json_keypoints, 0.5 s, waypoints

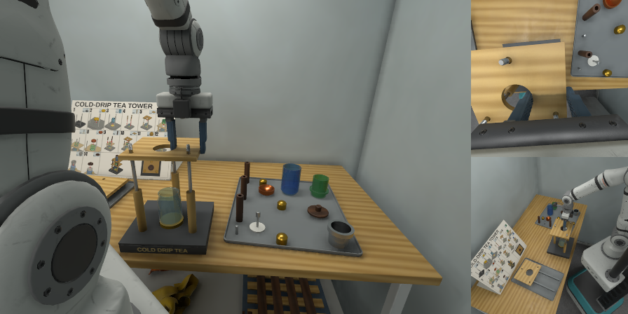R 379 201 233, 0 0 -100, 66 -75 0, 55. Base. Camera 67 -223 414, 69 62 -37, 67 -74 2
{"arm": {"points": [378.8, 201.0, 352.8, 354.3, 229.2, 232.8, 403.9, 172.7, 232.9]}, "base": [0.0, 0.0, 0.000]}

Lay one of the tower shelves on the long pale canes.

{"arm": {"points": [379.2, 200.7, 286.5, 357.8, 225.6, 166.5, 401.0, 176.3, 166.5]}, "base": [-0.6, 0.0, 0.000]}
